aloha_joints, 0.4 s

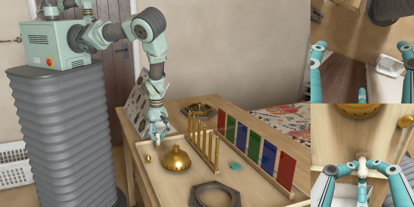R joints 40 109 -106 127 -139 37 91, 97 -512 841, 0 0 -100, -47 88 0, 16, tips 0 -15 146, 15 8 146, -14 8 147. L joints 117 43 -91 113 -106 120 -136, 410 189 1204, 0 0 -100, -98 -22 0, 142, tips 0 82 147, 71 -41 147, -71 -41 147. Torso joints 436. Base. Camera -714 -1067 1371, 77 53 -35, 56 -83 -4
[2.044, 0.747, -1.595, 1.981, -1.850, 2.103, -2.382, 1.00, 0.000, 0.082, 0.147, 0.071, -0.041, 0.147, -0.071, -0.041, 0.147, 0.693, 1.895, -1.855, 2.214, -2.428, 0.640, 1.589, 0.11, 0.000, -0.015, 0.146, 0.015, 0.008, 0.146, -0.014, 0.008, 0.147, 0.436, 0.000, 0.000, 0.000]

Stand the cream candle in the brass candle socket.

[2.042, 0.747, -1.594, 1.983, -1.850, 2.101, -2.380, 1.00, 0.000, 0.082, 0.147, 0.071, -0.041, 0.147, -0.071, -0.041, 0.147, 0.883, 1.916, -1.979, 2.213, -2.390, 0.718, 1.474, 0.01, 0.000, -0.007, 0.142, 0.003, 0.002, 0.140, -0.003, 0.002, 0.141, 0.437, 0.000, 0.000, 0.000]
